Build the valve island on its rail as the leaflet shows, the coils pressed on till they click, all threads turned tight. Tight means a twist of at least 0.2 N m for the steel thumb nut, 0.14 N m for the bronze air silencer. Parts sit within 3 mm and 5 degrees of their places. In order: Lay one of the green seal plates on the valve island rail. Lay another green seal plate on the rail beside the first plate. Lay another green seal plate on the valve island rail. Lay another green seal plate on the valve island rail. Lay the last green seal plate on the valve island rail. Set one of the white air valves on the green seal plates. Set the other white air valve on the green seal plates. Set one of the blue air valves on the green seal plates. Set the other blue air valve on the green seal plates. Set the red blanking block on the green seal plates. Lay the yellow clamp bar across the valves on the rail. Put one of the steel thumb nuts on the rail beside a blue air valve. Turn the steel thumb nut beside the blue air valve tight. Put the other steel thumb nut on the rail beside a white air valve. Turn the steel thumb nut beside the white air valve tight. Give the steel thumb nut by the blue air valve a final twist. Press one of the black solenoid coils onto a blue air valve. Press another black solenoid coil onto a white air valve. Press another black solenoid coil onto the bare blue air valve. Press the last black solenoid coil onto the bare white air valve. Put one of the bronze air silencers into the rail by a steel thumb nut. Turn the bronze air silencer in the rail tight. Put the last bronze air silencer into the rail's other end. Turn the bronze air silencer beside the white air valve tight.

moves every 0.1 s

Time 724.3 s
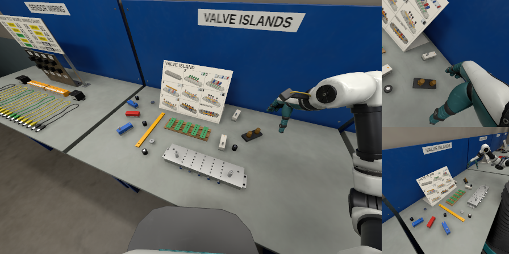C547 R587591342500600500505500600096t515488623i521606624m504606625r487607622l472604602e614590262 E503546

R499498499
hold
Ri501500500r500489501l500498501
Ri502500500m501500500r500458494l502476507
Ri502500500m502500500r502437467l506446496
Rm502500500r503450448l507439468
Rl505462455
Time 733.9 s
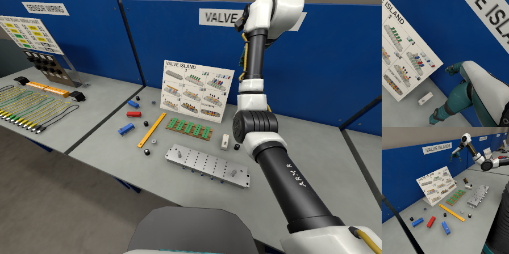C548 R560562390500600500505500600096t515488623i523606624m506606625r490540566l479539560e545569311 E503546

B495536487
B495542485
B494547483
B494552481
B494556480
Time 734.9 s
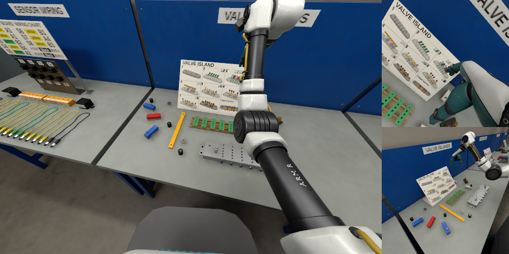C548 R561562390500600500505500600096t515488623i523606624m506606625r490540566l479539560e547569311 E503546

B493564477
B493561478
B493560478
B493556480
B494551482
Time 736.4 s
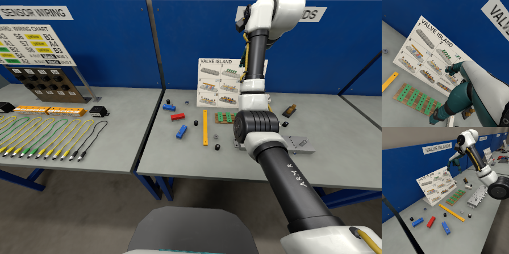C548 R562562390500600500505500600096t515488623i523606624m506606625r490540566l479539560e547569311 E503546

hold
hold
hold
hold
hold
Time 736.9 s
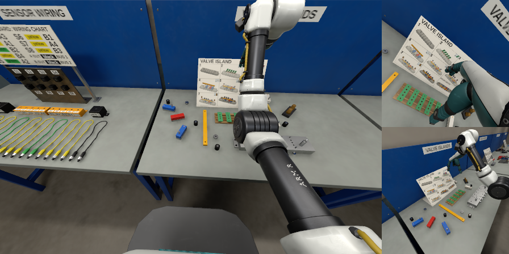C548 R561562390500600500505500600096t515488623i523606624m506606625r490540566l479539560e547569311 E503546

hold
hold
E499500
E485500
E458500
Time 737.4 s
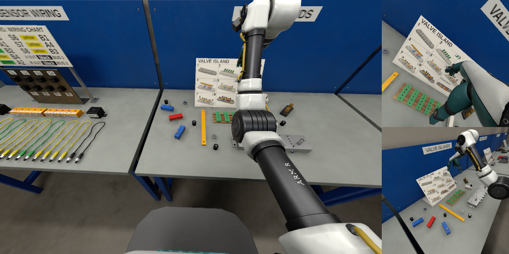C548 R556562392500600500502500600096t515488623i523606624m506606625r490540566l479539560e544569313 E501546

E429500
E412500
E415500
E440500
hold
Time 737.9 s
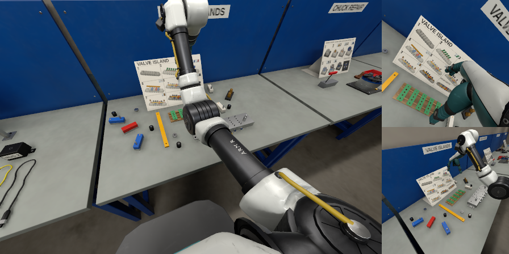C547 R490562400500600500463500593096t515488623i523606624m506606625r490540566l479539560e509569322 E478546

hold
hold
hold
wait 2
R494504505t500503501i500498501m500497500
R490512512501500500500t500504501i500495501m500498500l500500499
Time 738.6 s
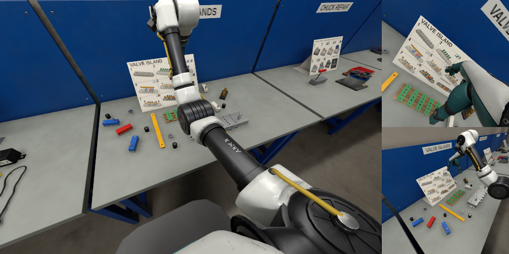C547 R485563400500600500461500592096t515488623i523605624m506606625r490540566l479539560e507568322 E477546

R491528511t500502501i500498501m500498500
R495543505t500506502i500497501m500496500r500500499
R498553500t500499500i501501500m500499500r500499500
R499554499r499500500
R499555498t500497499r500500501l500500501
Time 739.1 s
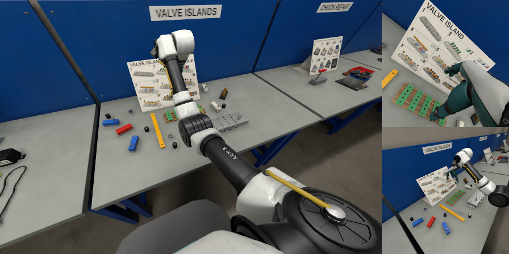C547 R482586404500600501461499592096t515491624i524603625m506603625r490540566l479539559e508582318 E477546

R499556498i500501500
R500556498
R500555498
R500553498r500500499
R500548499
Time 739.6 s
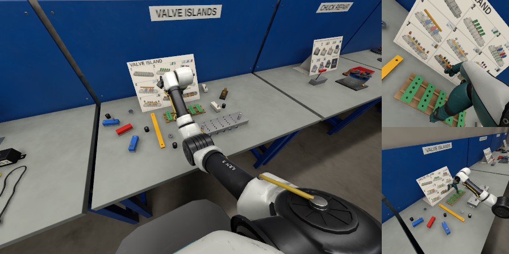C547 R482614404500600501461499592096t515490624i524602626m506603625r490540567l479539560e511598311 E477546

R500538499
R499527498
R499513498
hold
hold
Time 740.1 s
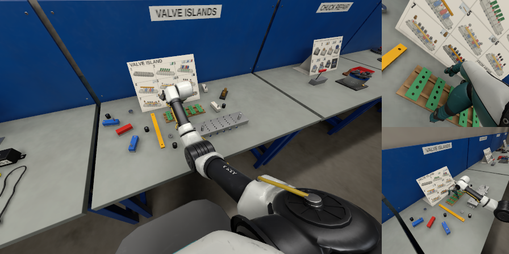C547 R482629404500600501461499592096t515490624i524602626m506603625r490540566l479539560e512603308 E477546

hold
hold
R499506499
R499513499501501500500
R499516498
R499513498
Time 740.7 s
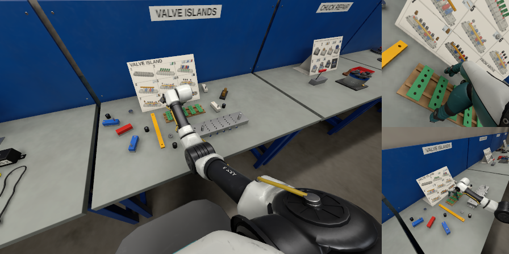C547 R482634404500600501462499592096t515490624i524602626m506603625r490540566l479539560e513604306 E477546

R499507499
hold
R500498499
hold
Rt500507501i500496500m500494500
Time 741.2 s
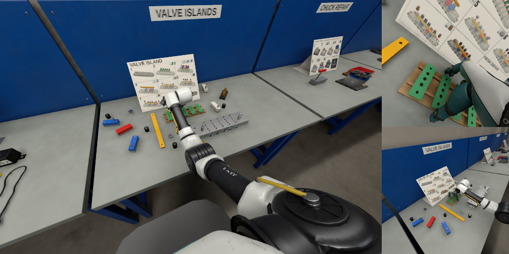C547 R482637404500600501462499592096t515491624i524602626m506603625r490540566l479539560e513605306 E477546

Ri500490500m500489500
Rt500506500
Rt500504500
Rt500502500i500507499m501500500
Rt500507502i500505501m500498500r500500498l500500498
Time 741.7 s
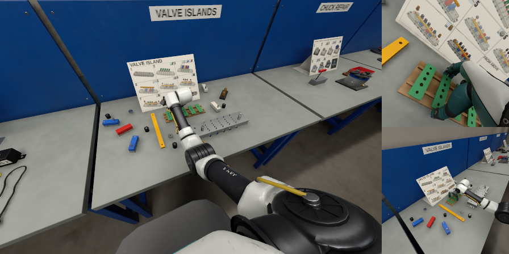C547 R482637404500600501462499592084t516497624i524597626m507594625r490540566l479539560e513605306 E477546

Rt500510502i500501501m500496500r500500497l501500497
Rr500500497
Ri500497500m500494500r500500497l501501497
R499495499m500493500r500500497
R499491499r500500497l500500498
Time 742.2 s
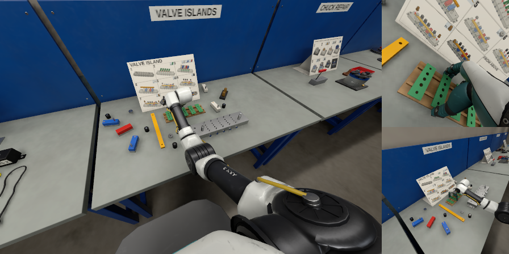C547 R482636404500600501462499592081t516500625i524596626m506595625r490540561l479540556e513605306 E477546

R499480499r500500497l500500498
R501470498
R505457497r500501497l500501498
R514451496
R530457494
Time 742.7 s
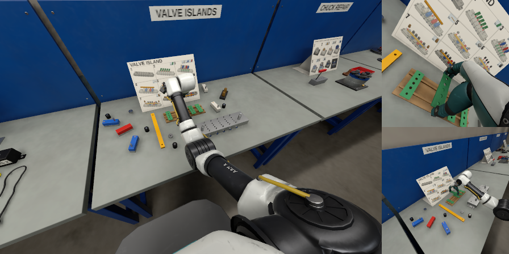C547 R486617403500600502462498592080t516500625i524596626m506595625r491541557l479541553e513601309 E477546

R546472491499500500500t499507501r499501499l500501498
R556486490
R560495489
R560499489t499507500r500502499
R559498489
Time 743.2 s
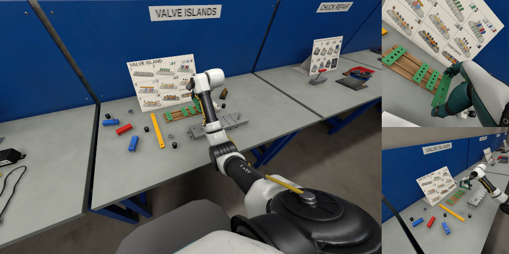C547 R516612398500600502462498592081t515499625i524596626m506594625r490543556l478542551e535608311 E477546

R559498488
R559498488
R560498489t500508501i500498501m500492500
R560499489
R560501488
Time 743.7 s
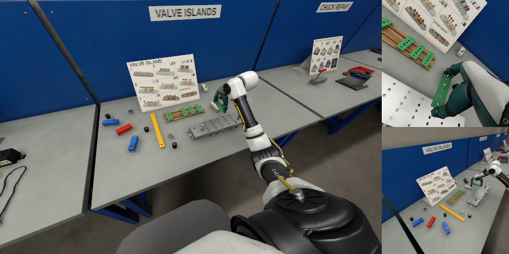C547 R549612393500600501462499592080t515499625i524595627m506594625r490543556l478542551e573606305 E477546

R557504489
R546516491
R534529493
R518533496
R506527498
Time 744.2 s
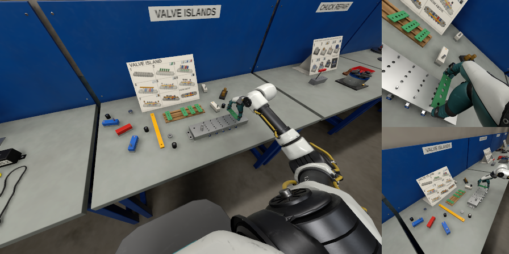C547 R567625390499600501462499592080t515499625i524595627m506594625r490543556l478542551e599595292 E477546

R500515499
hold
R499499499
hold
hold
R499500498
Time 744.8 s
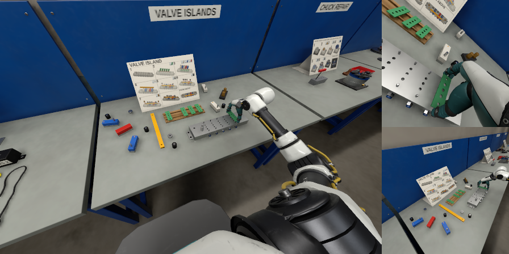C547 R567628390500600501462499592080t515499625i524595627m506594625r490543556l478542551e599597291 E477546

R498503496
R499505497
R499505498
R499503499
hold
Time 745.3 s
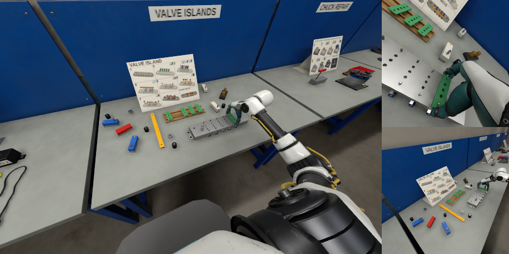C547 R567631389500600501462499592080t515499625i524595627m506594625r490543556l478542551e598598290 E477546

hold
hold
R499500499t500504501i500499500m500496500
R499501499t500499500i500499500m500499500
Rt500498500i500502500m500502500
Rt500496500i500504500m500504500
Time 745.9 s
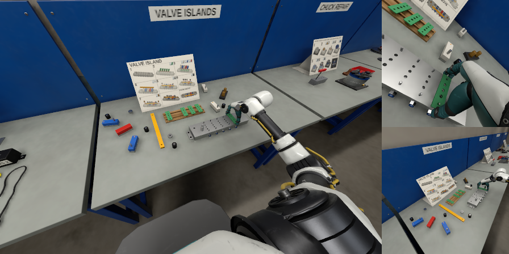C547 R567632389500600501462499592083t515497625i524596627m506595625r490543556l478542551e598598290 E477546

R500499498t500494500i500506499m500509500r500499502l500499501
R500497499r500496503l501498505
R499486499t500497499r500499505l500499504
R498473500m500501500r500499503l500499503
R492460503i500501500r500501505l500499504
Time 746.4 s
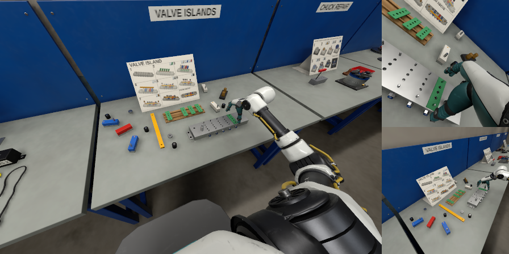C547 R566625389500600501462499592096t515491624i524602626m506603626r490541561l478540555e600596291 E477546

R484457508i500501500l501499504
R471465516
R460479523i500501500r500500502
R452490527l500500501
R449496529
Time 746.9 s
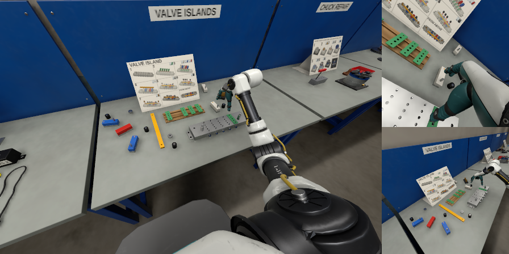C547 R548612400499600501462499592096t515491624i524602626m506603626r490541565l479539559e574603307 E477546

R448498529r500499501
R448499528
R451503527
R452509526
R462522520
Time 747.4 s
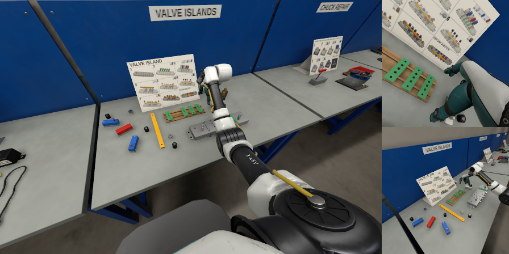C547 R525614414499600500461500592096t515491624i524602626m506603626r490540566l478539560e541597319 E477546

R474534514501499500500
R488535507
R496529501
R500518498
hold
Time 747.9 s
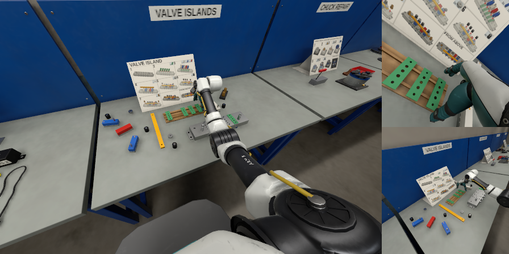C547 R517629418499600501461499592096t515491624i524602626m506603626r490540566l478539560e535598318 E477546

hold
hold
R500506500
R500514500500501500500
R500517500
R500514499
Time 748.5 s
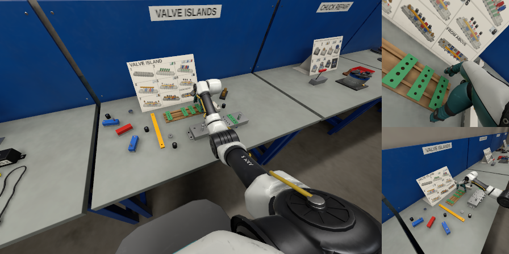C547 R518633418499600501461499592096t515491624i524602626m506603626r490540566l478539560e535598318 E477546

R500507498
hold
hold
hold
hold
Rt500507501i500491500m500489500
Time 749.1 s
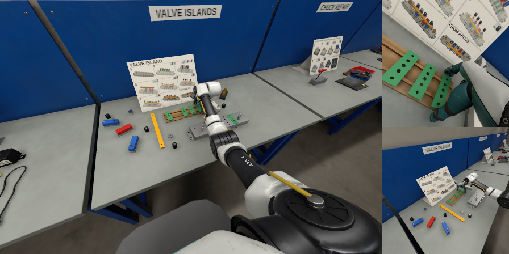C547 R518637418499600501461499592096t515491624i524602626m506603626r490540566l478539560e535599317 E477546

hold
Rt500506500i500492499m500496499
Rt500502500i500502499m500497500
Rt500503501i500502500m500499500
Rt500507502i499498501m500496500r500500497l501501498
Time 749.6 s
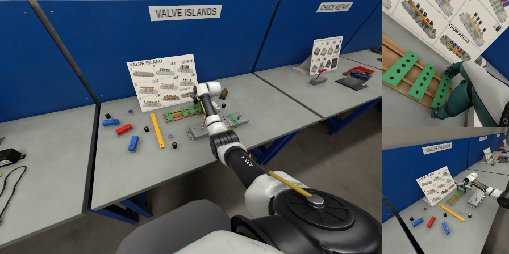C547 R518637418499600501461499592083t515497625i524595625m506594625r490540566l479539560e535599317 E477546

Rt500510502m500495500
Rt500509501i500496501r500500497l501500497
Rr500500497l500500498
Rm500494500r500500497l500500498
R499496499r500500497l500500498
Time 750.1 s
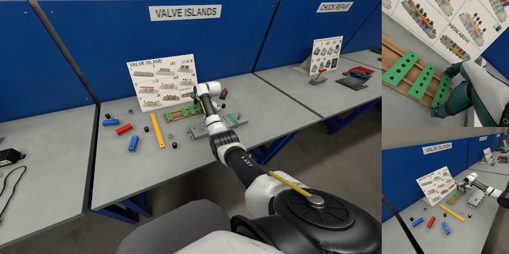C547 R518637419499600501461499592080t516499625i524594626m506594625r490540561l479540556e535599317 E477546

R499494499r500500497l501501498
R499486499
R500474498t499508501m500495500r500501498l500501498
R503460496
R508450491
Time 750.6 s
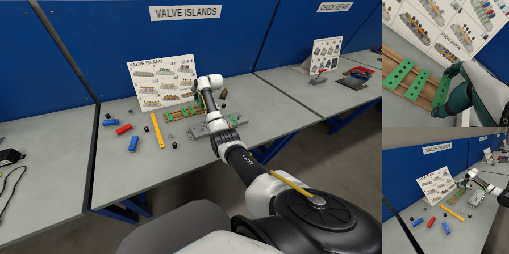C547 R519624418499600501462499592080t515499625i524594626m506594625r491541558l479541553e535597318 E477546

R519452482t500508501r499501498l500501498
R533466470
R544482461
R548493458r500502499
R548498458
